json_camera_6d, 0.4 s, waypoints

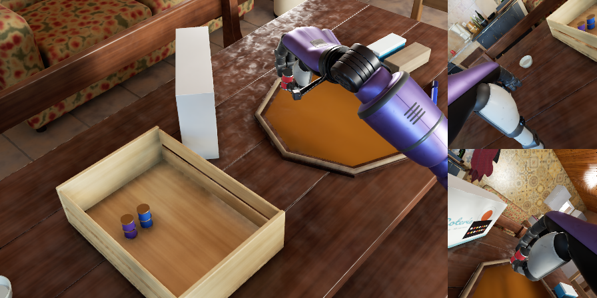R 183 -205 1485, -12 35 93, -34 -90 29, 19, tips 26 56 217, 37 106 219, 7 97 219, -21 97 212, -48 101 191. L -333 425 881, 5 74 67, 72 44 -54, 168, tips 26 19 216, 37 -182 218, 7 -183 219, -22 -184 213, -49 -181 180. Camera 1790, -5 -74 -67
{"right": {"position": [0.183, -0.205, 1.485], "rotation": [-0.933, 0.279, -0.228, -0.338, -0.895, 0.290], "gripper": 0.019, "thumb": [0.026, 0.056, 0.217], "index": [0.037, 0.106, 0.219], "middle": [0.007, 0.097, 0.219], "ring": [-0.021, 0.097, 0.212], "little": [-0.048, 0.101, 0.191]}, "left": {"position": [-0.333, 0.425, 0.881], "rotation": [0.693, -0.506, 0.513, 0.719, 0.435, -0.542], "gripper": 0.168, "thumb": [0.026, 0.019, 0.216], "index": [0.037, -0.182, 0.218], "middle": [0.007, -0.183, 0.219], "ring": [-0.022, -0.184, 0.213], "little": [-0.049, -0.181, 0.180]}}

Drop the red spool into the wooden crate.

{"right": {"position": [0.152, -0.149, 1.411], "rotation": [-0.900, 0.327, -0.288, -0.416, -0.843, 0.343], "gripper": 0.005, "thumb": [0.027, 0.068, 0.214], "index": [0.036, 0.097, 0.217], "middle": [0.008, 0.095, 0.219], "ring": [-0.021, 0.097, 0.213], "little": [-0.048, 0.101, 0.191]}, "left": {"position": [-0.333, 0.425, 0.882], "rotation": [0.694, -0.506, 0.512, 0.719, 0.441, -0.538], "gripper": 0.168, "thumb": [0.026, 0.019, 0.216], "index": [0.037, -0.182, 0.218], "middle": [0.007, -0.183, 0.219], "ring": [-0.022, -0.184, 0.213], "little": [-0.049, -0.181, 0.180]}}
